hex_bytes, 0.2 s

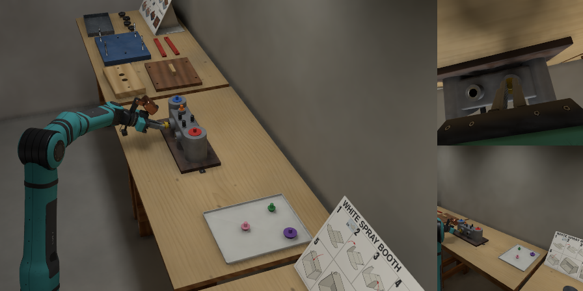R -250 1270 1913, 83 47 29, -33 0 94, 11. Camera 2167, 0 58 81, 100 0 0

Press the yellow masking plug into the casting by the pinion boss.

8008007FF800800800FF3
